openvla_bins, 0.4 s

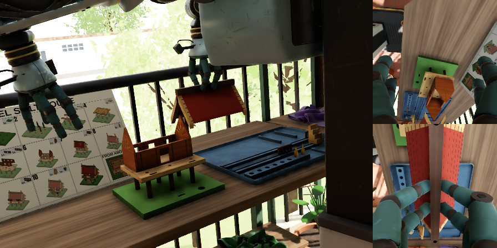R 57 -113 1048, 11 97 24, -53 -15 83, 8, tips 19 -11 130, 19 13 131, -19 12 130, -19 -12 130. L -272 1 738, 25 90 37, -73 -8 68, 112, tips 19 66 131, 19 -66 131, -19 -66 131, -19 66 131. Base. Camera 398, -11 -97 -23

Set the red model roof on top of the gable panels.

62 147 84 128 128 128 0 128 128 129 128 127 127 128 128 128 128 128 128 128 128 128 128 128 128 254 128 128 128 128 128 128 128 128 128 128 128 128 128 128 128
